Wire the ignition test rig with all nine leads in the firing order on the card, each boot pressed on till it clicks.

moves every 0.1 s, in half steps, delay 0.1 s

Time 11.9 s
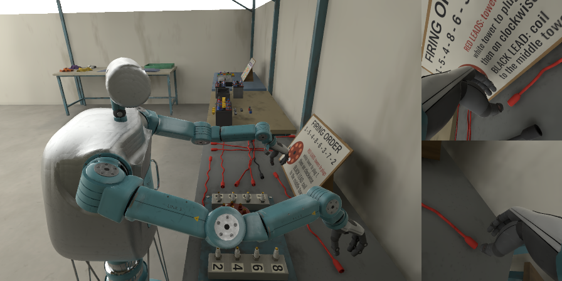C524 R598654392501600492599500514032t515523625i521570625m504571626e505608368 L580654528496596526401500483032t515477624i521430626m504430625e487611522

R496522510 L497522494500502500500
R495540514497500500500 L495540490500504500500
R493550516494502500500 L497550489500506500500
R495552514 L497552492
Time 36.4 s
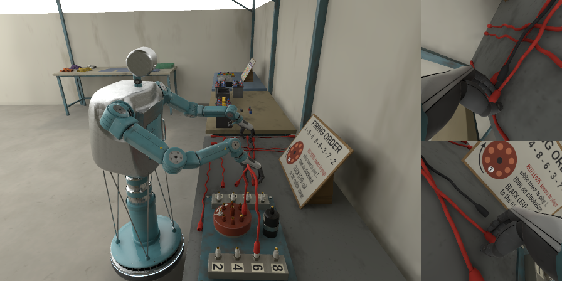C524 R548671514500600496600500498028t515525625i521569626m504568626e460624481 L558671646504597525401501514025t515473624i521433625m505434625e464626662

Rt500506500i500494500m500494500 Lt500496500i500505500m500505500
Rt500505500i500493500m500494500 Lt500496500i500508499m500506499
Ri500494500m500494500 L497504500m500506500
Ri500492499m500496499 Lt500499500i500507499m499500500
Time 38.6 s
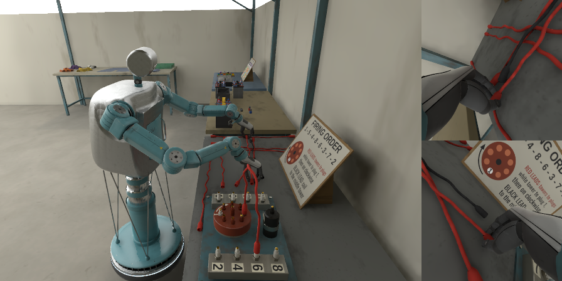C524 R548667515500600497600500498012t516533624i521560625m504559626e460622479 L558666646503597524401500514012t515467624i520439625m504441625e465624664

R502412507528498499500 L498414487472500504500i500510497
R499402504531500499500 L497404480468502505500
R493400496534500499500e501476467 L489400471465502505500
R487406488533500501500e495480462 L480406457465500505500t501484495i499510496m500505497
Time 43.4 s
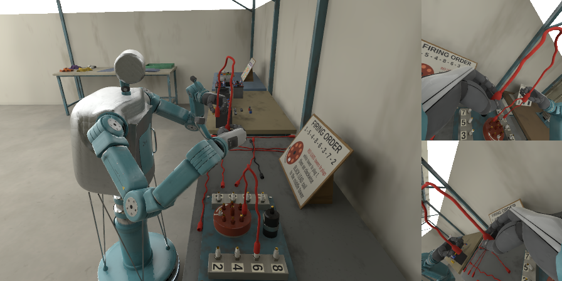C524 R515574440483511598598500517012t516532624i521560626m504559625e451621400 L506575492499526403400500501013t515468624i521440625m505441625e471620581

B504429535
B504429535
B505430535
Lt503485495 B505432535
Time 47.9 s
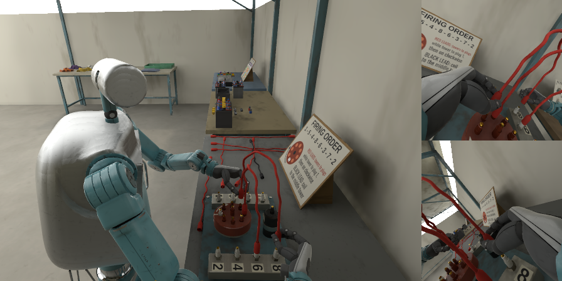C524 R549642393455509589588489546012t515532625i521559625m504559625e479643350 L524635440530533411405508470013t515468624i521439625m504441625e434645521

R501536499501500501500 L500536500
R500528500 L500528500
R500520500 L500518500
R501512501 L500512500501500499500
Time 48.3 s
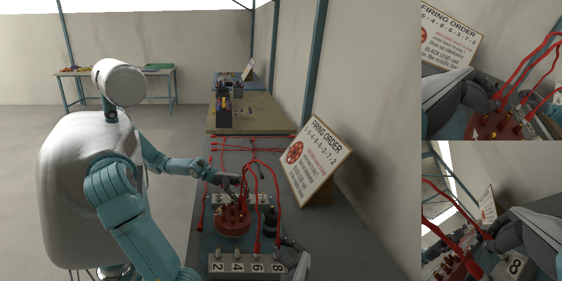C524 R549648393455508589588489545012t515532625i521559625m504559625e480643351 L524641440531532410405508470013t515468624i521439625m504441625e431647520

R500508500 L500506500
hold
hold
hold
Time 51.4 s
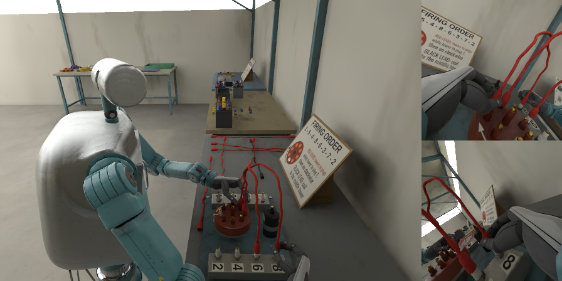C524 R549652393456508589588482545013t521532625i520562626m504559625e481642353 L524644440532532411405515471013t518468624i520438626m503442625e429648519

R503498494t500499500i500502500m500502500 L496498504t500501500i499498500m500497500
R507496487t500498500i500503500m500503500 L496496513t500502500i500497500m500497500
R511494477t498493500i500506500m500508500 L494490524t499506500i500494500m500492500
R515488470t496494500i501505500 L491484533t498506500i501496499
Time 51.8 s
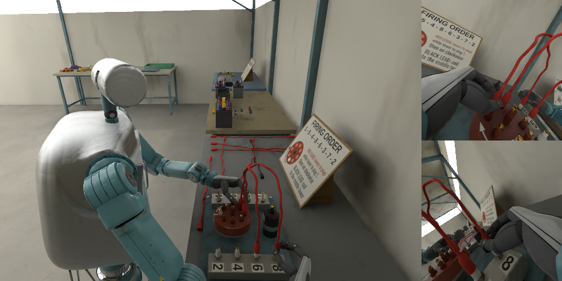C524 R550651391456508589588482545019t521530625i520565626m504562625e483641352 L523644442532532411405515471019t518470624i519435626m503438625e428648522

R515474470t495496500 L491470533t498504500e497482538
R512458476 L492452526i501500500m501498500e505478535
R508432486 L495426514e519476526
R503410494 L497404506t499500500i501500500e534474519
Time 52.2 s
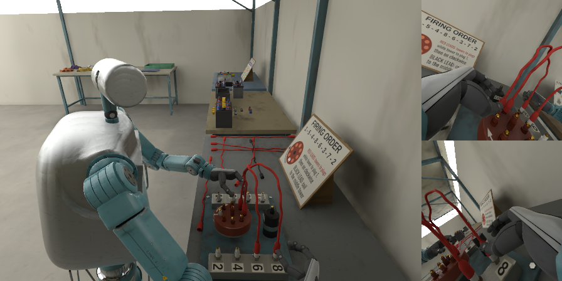C524 R553644385456508589588482545029t516525625i521569626m504568625e485638349 L522636448533532411406515471028t516475624i520431625m504432625e429643528

R500400497 L500394503e547470514
R500396500 L500392500e553464511
R500394500 L501390499e557458507
R500394500 L501390499e560454504
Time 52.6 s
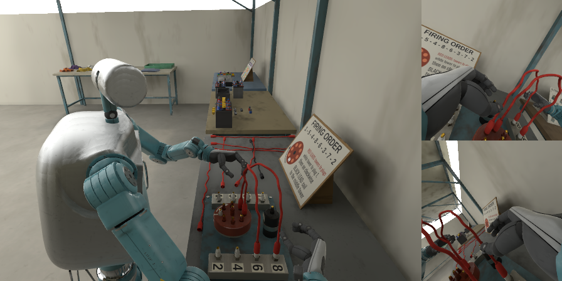C524 R553623385456509589588483545029t516525625i521569626m504568625e485636346 L521613448532532411406515471029t515475624i521431625m504431625e440636531

R500394500t499500500 L500390500e562450504
R500396500 L500390500e562444501
R500394500 L500392500e561438500
R500394500 L499398499e555436497
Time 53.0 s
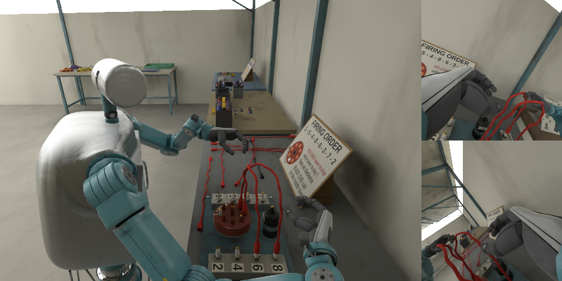C524 R553600385456508589588483545029t515525625i521569626m504568625e490630343 L521590449532532411405515471029t515475624i521431625m504431625e453624531

R500398500 L500420500e541448497
R500404500 L501446499e527462498
R500424500 L500474500
R500450500
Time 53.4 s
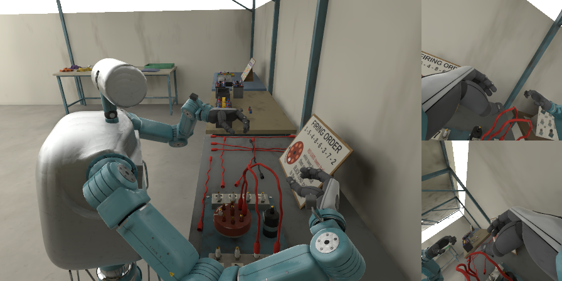C524 R553579385456508589588482545029t515525625i521569626m504568625e496622342 L521575448532532411405515471029t515475624i521431625m504431625e459616531

R500476500
R501492499
hold
hold
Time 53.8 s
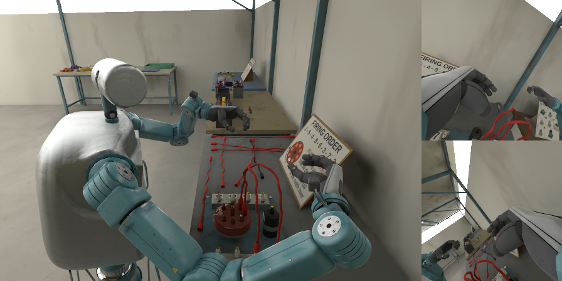C524 R553574385456508589588482545029t515525625i521569626m504568625e497620341 L521575448532532411405515471029t515475624i521431625m504431625e459616531

B500501500
B501504499
B502510496
B503518493
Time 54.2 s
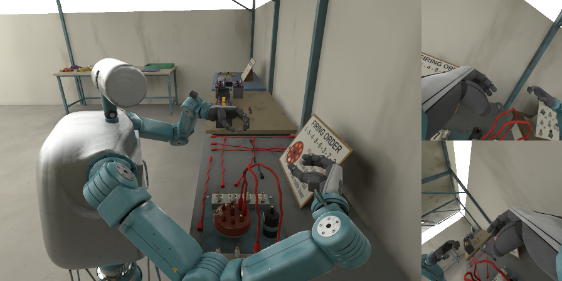C524 R553575386456508590588482544029t515525625i521569626m504568625e496620343 L521575449532532411405515471029t515475624i521431625m504431625e459616532

L500500503 B504526491
B505533489
B506539486
B508544484
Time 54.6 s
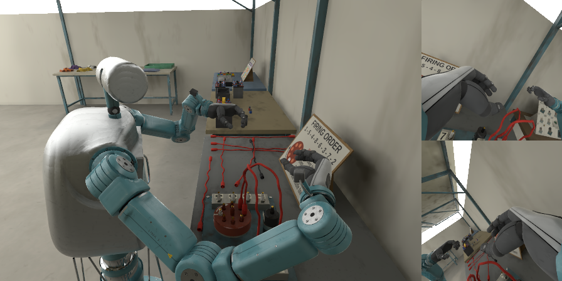C524 R549575395459508591589482541029t515525625i521569626m504568625e491620353 L520575459529532410404515475029t515475624i521431625m504431625e461616544

B509550482
B510555480
B510560479
B511563477
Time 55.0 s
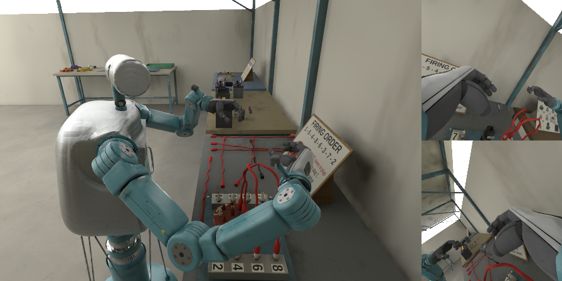C524 R544575410465508593592482536029t515525625i521569626m504568625e484620372 L519575476524532408403515480029t515475624i521431625m504431625e465616564

B512566476
B513568475
B513570475
B513570475
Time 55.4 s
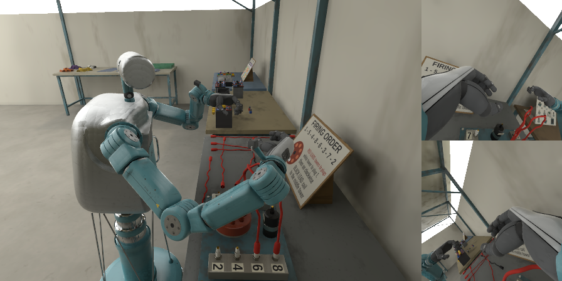C524 R539575429472508596594482529029t515525625i521569626m504568625e476620396 L519575497517532407402515488029t515475624i521431625m504431625e472616589

B512570475
R500500500 B512569475
B512568475
B512565476
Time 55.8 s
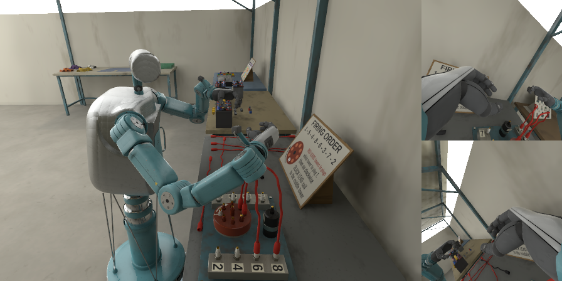C524 R535574450479508598596482522029t515525625i521569626m504568625e470620421 L520575519509532406401515495029t515475624i521431625m504431625e480616614

B511562478
B511558480
B510554481
B508548482
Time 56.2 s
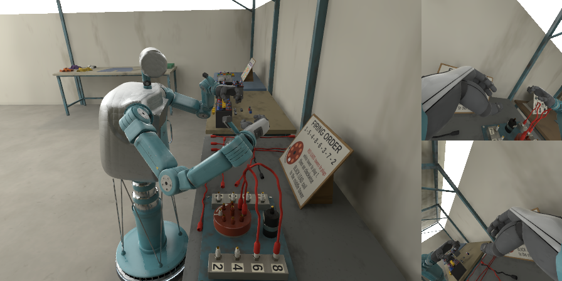C524 R534574468486508599597482516029t515525625i521569626m504568625e467620443 L523575538503532405401515501029t515475624i521431625m504431625e489616635

B507542484
B506536487
B505530490
B504523492
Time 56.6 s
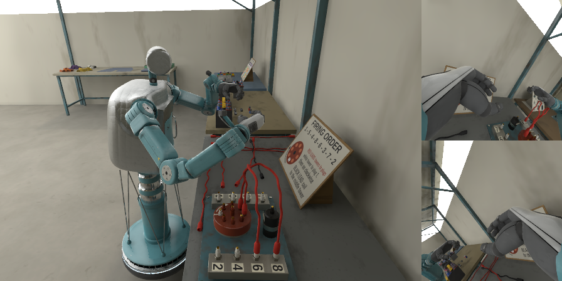C524 R533574479490508599598482512029t515525625i521569626m504568625e465620457 L525575549500532405401515506029t515475624i521431625m504431625e495616648

B503516494
B501508497
hold
hold
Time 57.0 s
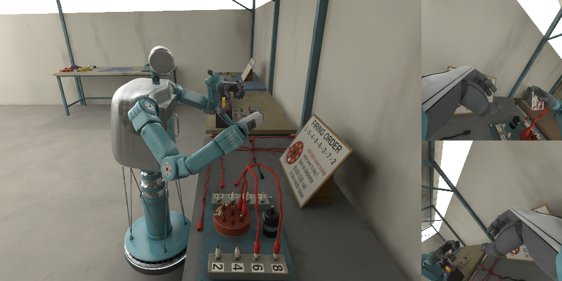C524 R533574482491508599598482511029t515525625i521569626m504568625e465620461 L526575552498532405401515507029t515475624i521431625m504431625e497616651

hold
hold
hold
hold
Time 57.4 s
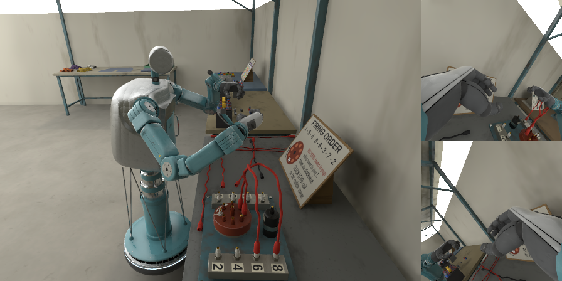C524 R533574481491508599598482511029t515525625i521569626m504568625e465620461 L526575552499532405401515507029t515475624i521431625m504431625e497616651

hold
R499504510492504500500t500498500i500501500m500502500 L512504528508498500500t500502500i500498500m500498500
R496510518483510500500 L527510556518498501500
R494518527476514502500 L535518577524496501500i500499500
R492526529473516502500 L538526582527496501500
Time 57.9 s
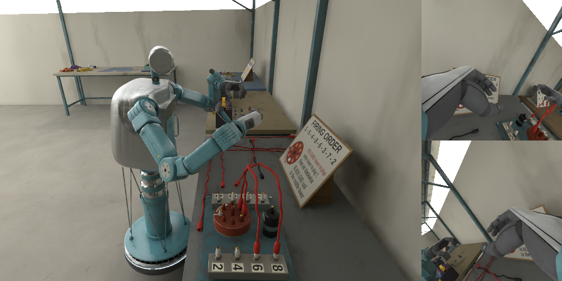C524 R532577485497518598598484506032t515523625i521570626m504570625e462621460 L531577562500542409401514507032t515477624i521430625m504430625e496612659

R494532530470516502500 L541532585528496502500
R494536530469516504500 L541536588531496502500
R494540530469516504500 L541542588531496502500
R494544530468516505500 L541544585531496502500
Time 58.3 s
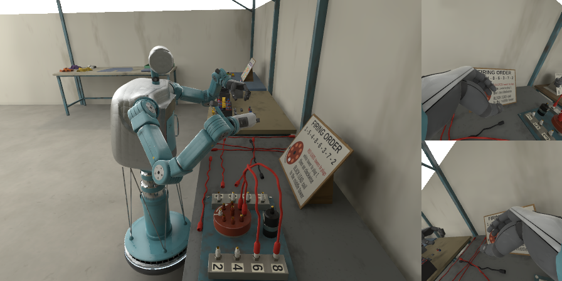C524 R531585491507540592599487498032t515523625i521570626m504570625e455624457 L539586580502560420401512506032t515477624i521430625m504429625e491607672

R495548531468516505500 L540550582531496502500
R495552531466516507500 L538552580533496501500
R494554530468516508500 L537556577533496501500
R495556528468516508500 L536558575533496503500
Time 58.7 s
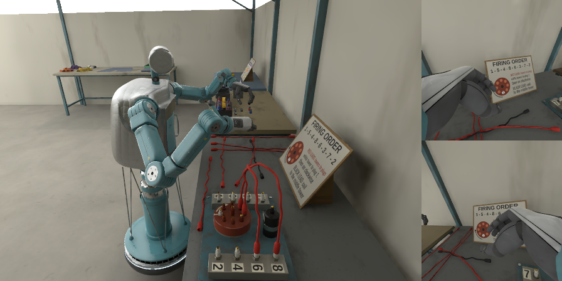C524 R530597497515561578599490489032t515523625i521570626m504570625e450624454 L547597598503577436401509506032t515477624i521430625m504429625e486604680

R496558527468516508500 L534560571533496503500
R498560528468514511500 L534560568533496501500
R496562527468514511500 L533564564533498501500
R498564526468514511500 L530566561531498502500e492494512
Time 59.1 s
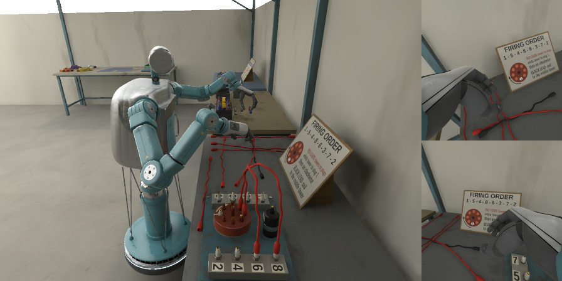C524 R530610502518578559598493480032t515523625i521570626m504570625e448623453 L554611613503590456400506506032t515477624i521430625m504429625e484604684

R498566526466514512500 L527568556531498502500
R499568524468514514500 L527568553533498501500
R498570523468514514500 L525572549533498501500
R499572521468514514500 L522572543531498502500
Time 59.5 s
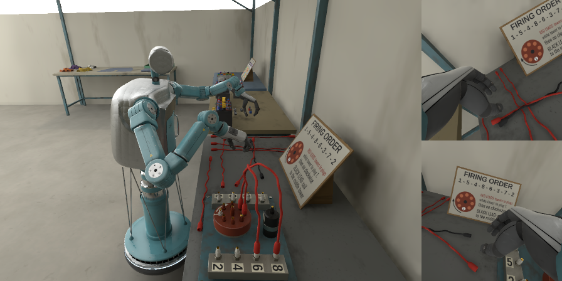C524 R529625506515592537596496471032t515523625i521570626m504570625e452624455 L560626626502597477400504506032t515477624i521430625m504429625e483604684

R499572518468512514500 L519574538531498502500
R499574518469512515500 L518576533533498501500
R500574517469512515500 L515574525531498502500
R502572513472512515500 L512572519528498502500
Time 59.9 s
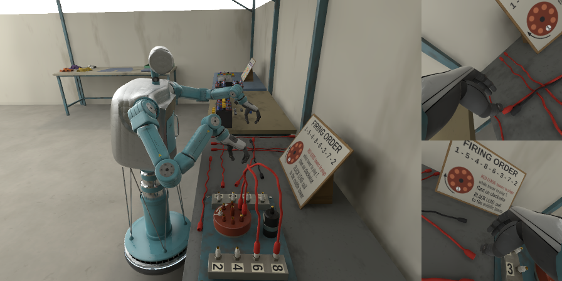C524 R529641509507599514593499463032t515523625i521570626m504570625e459627462 L564642634501600500400501505032t515477624i521430625m504429625e484607682

R502570507481508512500 L506572511521500501500
R502564504487504507500 L502566504511500500500
R499542501 L500540500506500500500
hold
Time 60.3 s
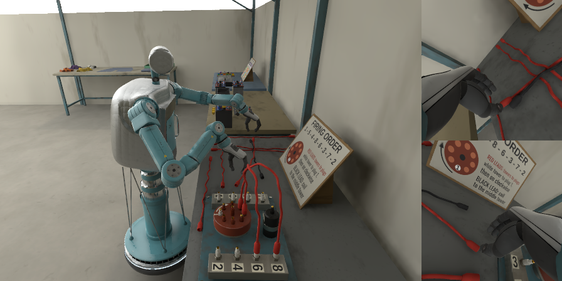C524 R529654510502600504591500459032t515523625i521570626m504570625e460631466 L565654636500599510400500505032t515477624i521430625m504429625e484612679

L500500500
hold
R501502501
R502510504499500501500
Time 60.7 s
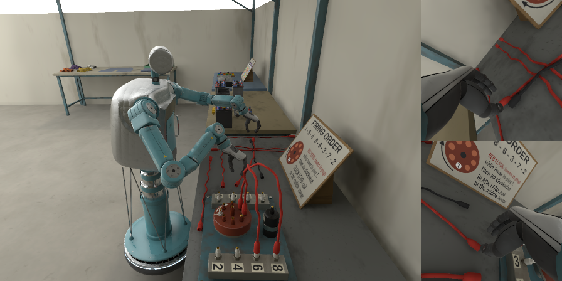C524 R529654510502600504591500459032t515523625i521570626m504570625e460631466 L565654636500599511400500505032t515477624i521430625m504429625e484612679

R500522508
R499536513496500502500
R498550514496500502500
R497552511496500502500
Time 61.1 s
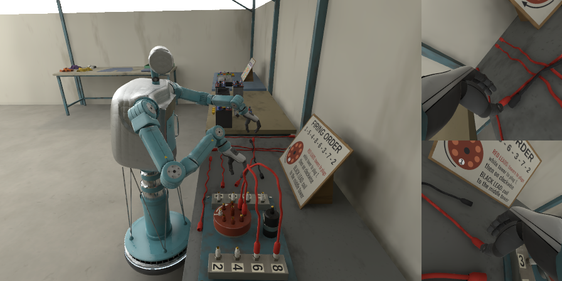C524 R529661512500600501591500459032t515523625i521570626m504570625e459634469 L565654636500599511400500505032t515477624i521430625m504429625e484612679

R499548507
R500540503
R500532500
R500520500
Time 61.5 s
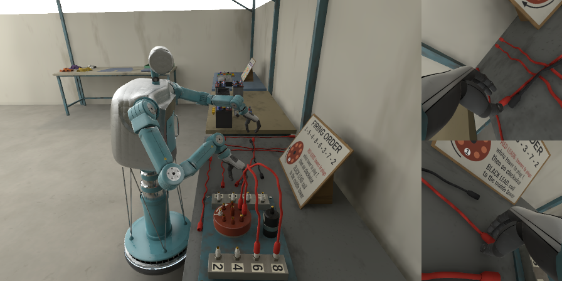C524 R529670513500600500591500459032t515523625i521570626m504570625e457636470 L565654636500599511400500505032t515477624i521430625m504429625e484612679

R500512500
hold
hold
Rt500505500i501495500m500497500
R500502500t500507500i500493500m500495500
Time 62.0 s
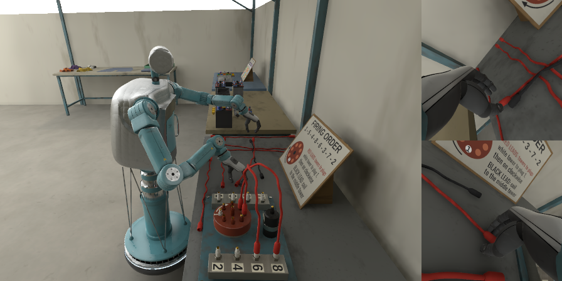C524 R529671513500600500591500459032t515523625i521570626m504570625e456637470 L565654636500599511400500505032t515477624i521430625m504429625e484612679

Rt500507500i500493500m500495500
Rt500507499i500492499m500495500
Rt500506499i500492499m500495500
Rt500506500i500493500m500495500
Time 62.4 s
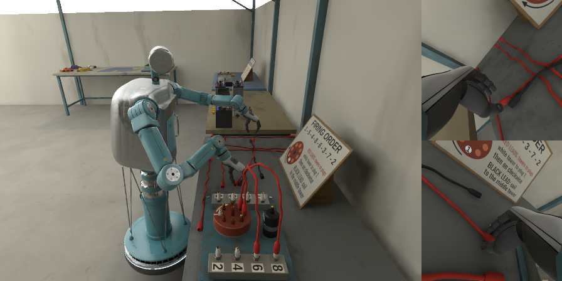C524 R529671513500600500591500459018t515530625i521562626m504564625e456637470 L565654636500599511400500505032t515477624i521430625m504429625e484612679

Rt500501500i500499500m500495500
Rm500494499
Rt501510497i500492497m500498498
Rt502518495i499487496m500497498
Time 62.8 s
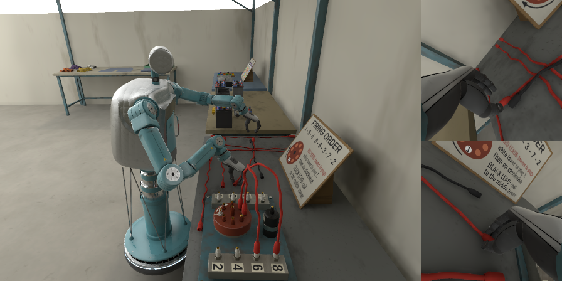C524 R529671513500600500591500459015t515530625i521560626m504560626e456637470 L565654636500599511400500505032t515477624i521430625m504429625e484612679

Rt502525491i499484494m500495497
hold
Rt503523492m500494498
Rm500493497
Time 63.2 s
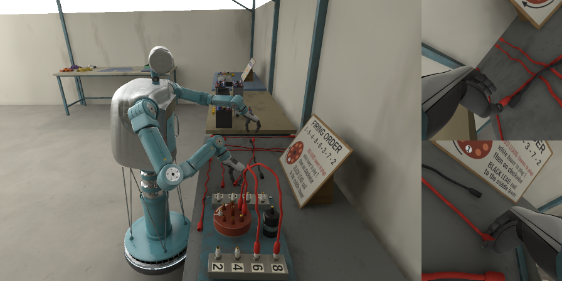C524 R529671513500600500591500459013t514532624i522558626m504560625e456637470 L565654636500599511400500505032t515477624i521430625m504429625e484612679

hold
hold
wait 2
R500498500
R500484500
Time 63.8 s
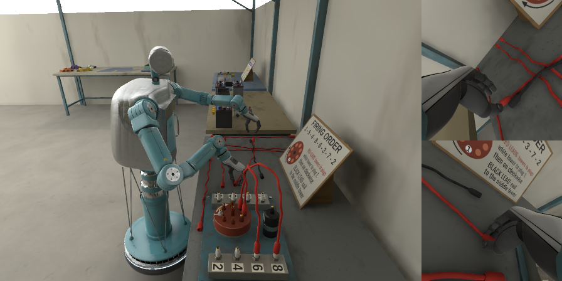C524 R529671513500600500591500459013t514532625i522558626m504560625e456637470 L565654636500599511400500505032t515477624i521430625m504429625e484612679

R501464499
R508444497500498500500
R518436492499494501500e529472492
R543442483500486500500e534464488
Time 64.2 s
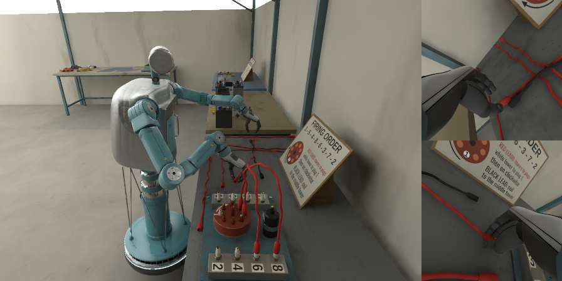C524 R530663512500600500592500460013t514532625i522558626m504560625e460634469 L565654636500599511400500505032t515477624i521430625m504429625e484611679

R566456471500478500500
R581474464500474500500
R587486461500472500500
R588496457500472500500
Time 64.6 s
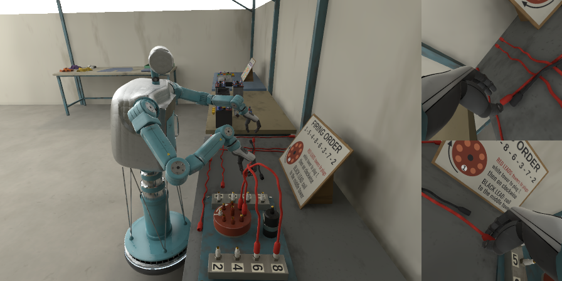C524 R544655506499600500597500475013t515532625i522558626m504560625e467626467 L565654636500599511400500505032t515477624i521430625m504429625e484612679

R588498454501472499500
R586498452500472497500
R586500452500474497500
R582514454500476497500
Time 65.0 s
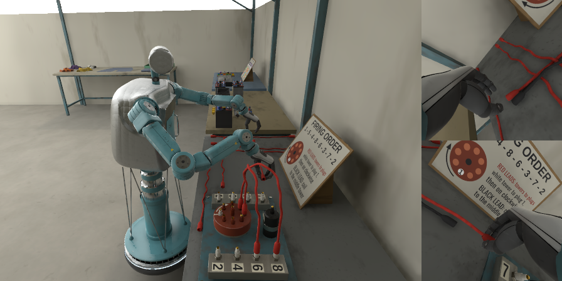C524 R562654497499600500600501496013t515532625i522558626m504560625e474620470 L565654636500599511400500505032t515477624i521430625m504429625e484612679

R574532457501478499500
R553550467500484497500
R531562479500490497500
R514562491
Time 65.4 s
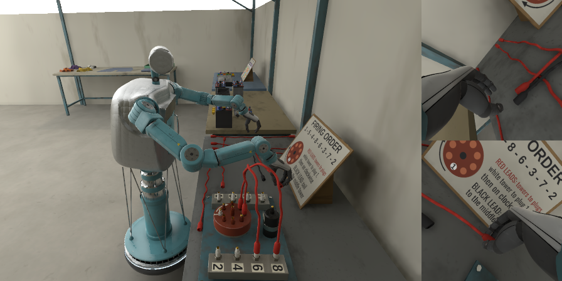C524 R575662489500600500600500509013t515532625i522558626m504560625e481618476 L565654636500599511400500505032t515477624i521430625m504429625e484612679

R504550498
R500528500
hold
R500502500
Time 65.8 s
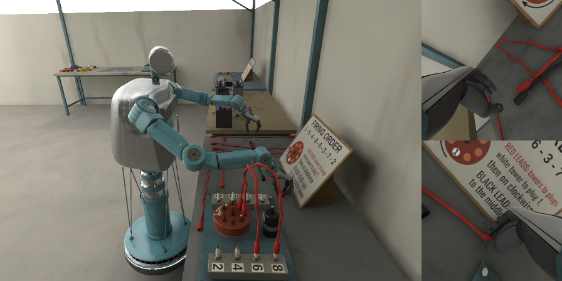C524 R576670488500600500599500510013t514532625i522558626m504560625e481620478 L565654636500599511400500505032t515477624i521430625m504429625e484612679

hold
Rt503517494i499488495m501495498
R500498500t501506499i500496499m500498500
Rt500499500i500501500m500501500
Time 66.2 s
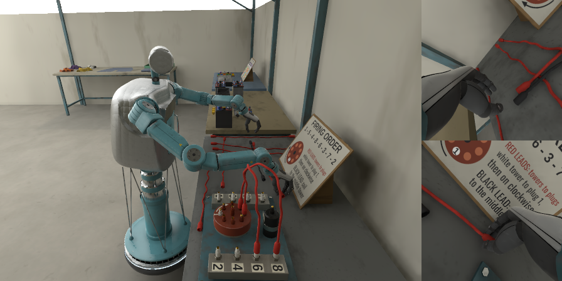C524 R576670488500600500599500510013t515531625i522559626m504560625e481620478 L565654636500599511400500505032t515477624i521430625m504429625e484612679

Rt500499500i500501500
Rt500499500i500502500m500502500
Rt500498500i500502500m500503500
Rt500495500i500507500m500506500
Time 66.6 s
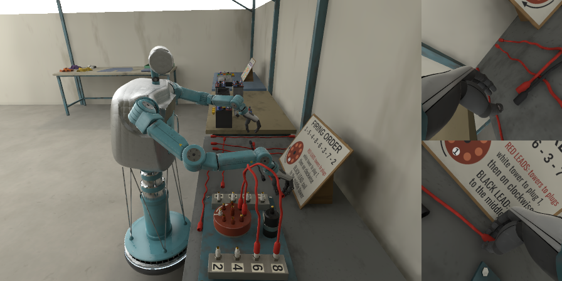C524 R576670488500600500599500510018t514529625i522561626m504562625e481620478 L565654636500599511400500505032t515477624i521430625m504429625e484612679

Rt500493500i499510500m500508500
Rt501496500m500506500
Ri500504499
hold
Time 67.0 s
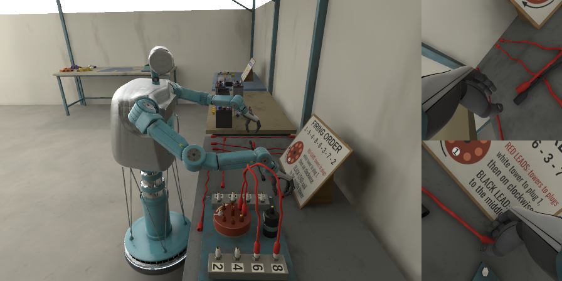C524 R576670488500600500599500510032t515523625i521570626m504570625e481620478 L565654636500599511400500505032t515477624i521430625m504429625e484612679

hold
hold
hold
R500498500
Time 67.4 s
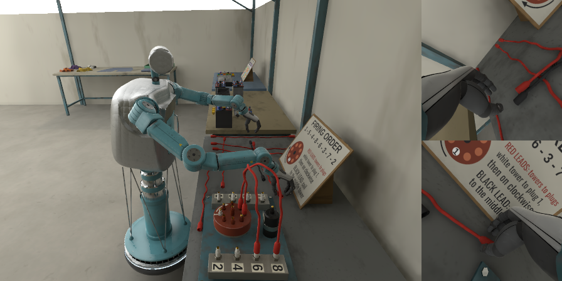C524 R576670488500600500599500510032t515523625i522571625m504570625e481620478 L565654636500599511400500505032t515477624i521430625m504429625e484612679

R500492500
R500484500
R499470504
R496458513
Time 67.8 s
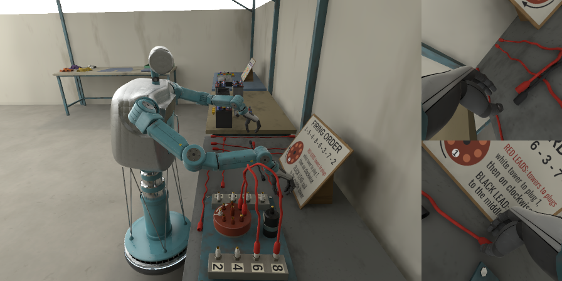C524 R576668488500600500599500510032t515523625i522571625m504570625e481619477 L565654636500599511400500505032t515477624i521430625m504429625e484612679

R491450527
R484450543497500500500
R478458561493502502500e500496497
R474472577489506500500
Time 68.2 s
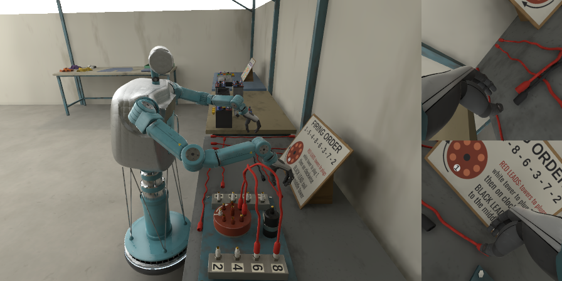C524 R574658495501600499599499510032t515523625i522571625m504571625e480618475 L565654636500599511400500505032t515477624i521430625m504429625e484612679

R471484588484508499500
R467494596480508501500
R467496599480508501500
R470496593480508501500
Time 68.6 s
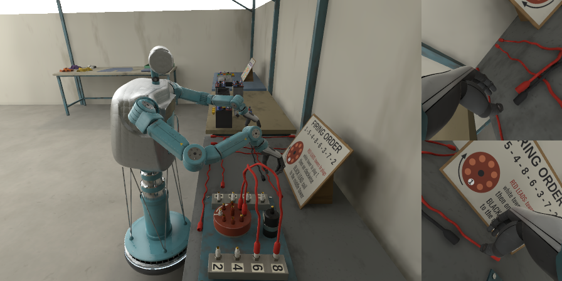C524 R568654514501599487600500504032t515523625i522571625m504571625e483621482 L565654636500599511400500505032t515477624i521430625m504429625e484612679

R475496573484508499500
R483498550489506500500
R491500524494502500500
R497500509
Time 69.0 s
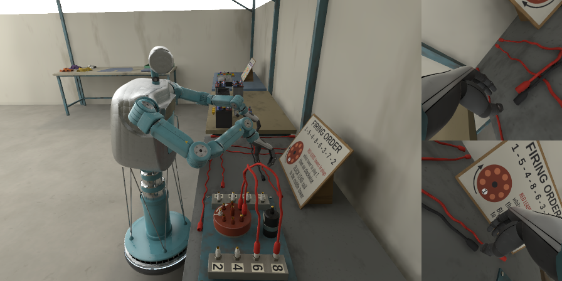C524 R563654527500597477600500500032t515523625i522571625m504571625e485622490 L565654636500599511400500505032t515477624i521430625m504429625e484611679

hold
hold
R499512499 L493520490496498499500t500498500
R494526497497498500500 L487538479493496499500t501492498i500504499m500502499e493514499
